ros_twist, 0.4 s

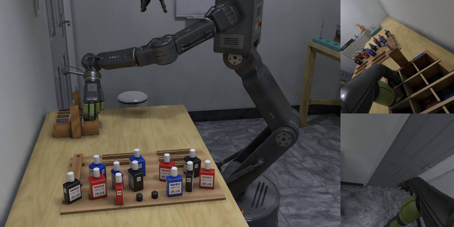R 424 52 386, 0 0 -100, 100 0 0, 96, tips 15 -12 123, 21 106 124, 4 106 125, -13 107 122, -28 104 102. L 434 650 48, 1 7 -100, 54 -84 -6, 9, tips 15 -34 124, 24 -58 125, 6 -59 124, -10 -43 56, -22 -42 51. Base. Camera -342 1798 611, 34 -86 -37, -93 -36 0

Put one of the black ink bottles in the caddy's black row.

right_twist: {linear: {x: 0.000, y: 0.000, z: 0.000}, angular: {x: 0.00, y: 0.00, z: 0.00}}
right_gripper: {position: 0.096}
right_thumb: {thumb_x: 0.000, thumb_y: 0.000, thumb_z: 0.000}
right_index: {index_x: 0.000, index_y: 0.000, index_z: 0.000}
right_middle: {middle_x: 0.000, middle_y: 0.000, middle_z: 0.000}
right_ring: {ring_x: 0.000, ring_y: 0.000, ring_z: 0.000}
right_little: {little_x: 0.000, little_y: 0.000, little_z: 0.000}
left_twist: {linear: {x: 0.001, y: 0.002, z: 0.055}, angular: {x: 0.00, y: 0.00, z: 0.00}}
left_gripper: {position: 0.013}
left_thumb: {thumb_x: 0.000, thumb_y: 0.000, thumb_z: 0.000}
left_index: {index_x: 0.000, index_y: -0.005, index_z: -0.001}
left_middle: {middle_x: 0.000, middle_y: -0.003, middle_z: 0.002}
left_ring: {ring_x: 0.001, ring_y: 0.004, ring_z: 0.017}
left_little: {little_x: 0.000, little_y: 0.005, little_z: 0.012}
cmd_vel: {linear: {x: 0.000, y: 0.000}, angular: {z: 0.000}}
